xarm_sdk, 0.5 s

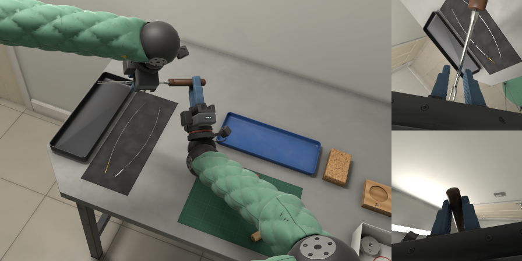R 834 -466 252, 82 29 49, 37 37 -85, 18. L 766 -323 288, 31 35 -89, -85 -31 -42, 24. Camera 55 -527 1018, 63 3 -78, 16 -98 9
right.set_servo_cartesian([834.2, -466.0, 251.9, -60.2, 11.1, -64.2])
right.set_gripper_position(142)
left.set_servo_cartesian([766.4, -322.8, 287.8, -154.7, 11.5, -64.4])
left.set_gripper_position(183)

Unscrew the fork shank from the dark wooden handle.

right.set_servo_cartesian([835.7, -465.2, 251.6, -60.4, 11.2, -64.2])
right.set_gripper_position(1)
left.set_servo_cartesian([764.7, -323.2, 286.4, -133.1, 11.3, -64.4])
left.set_gripper_position(0)
